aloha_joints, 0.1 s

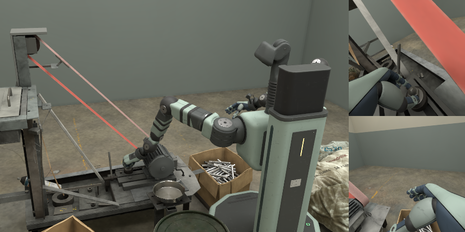R joints 142 33 37 135 9 27 18, 453 -18 344, 7 76 -65, 99 -10 -1, 81, tips 13 -10 103, 18 89 104, 3 90 105, -11 90 102. L joints 104 31 1 82 27 20 62, 531 518 69, 43 -1 -90, -6 -100 -2, 11, tips 14 -24 105, 13 -57 106, 6 -37 53, -9 -36 47. Torso joints 270. Camera -1194 868 1130, 87 -30 -40, -32 -95 3
[1.822, 0.534, 0.014, 1.424, 0.469, 0.354, 1.087, 0.14, 0.014, -0.024, 0.105, 0.013, -0.057, 0.106, 0.006, -0.037, 0.053, -0.009, -0.036, 0.047, 2.481, 0.578, 0.644, 2.357, 0.159, 0.466, 0.319, 1.00, 0.013, -0.010, 0.103, 0.018, 0.089, 0.104, 0.003, 0.090, 0.105, -0.011, 0.090, 0.102, 0.270]

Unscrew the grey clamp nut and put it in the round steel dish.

[1.840, 0.533, -0.045, 1.423, 0.365, 0.325, 0.942, 0.14, 0.014, -0.023, 0.104, 0.013, -0.058, 0.106, 0.005, -0.037, 0.054, -0.009, -0.036, 0.047, 2.480, 0.577, 0.644, 2.356, 0.159, 0.466, 0.319, 1.00, 0.013, -0.010, 0.103, 0.018, 0.089, 0.104, 0.003, 0.090, 0.105, -0.011, 0.090, 0.102, 0.270]
